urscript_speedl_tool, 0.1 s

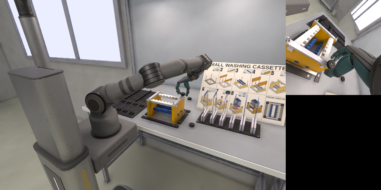R 199 376 850, 0 100 0, -68 0 74, 39, tips 13 13 104, 18 64 105, 3 65 105. Base. Camera 502, -3 40 92, 100 8 0

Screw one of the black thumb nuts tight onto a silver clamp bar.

speedl(in_tool([0.000, 0.000, 0.000, 0.00, 0.00, 0.00]), a=5)
rq_move(250)
set_thumb([0.022, 0.087, -0.039])
set_index([-0.010, -0.093, -0.048])
set_middle([0.000, -0.075, -0.058])
set_base([0.000, 0.000, 0.00])
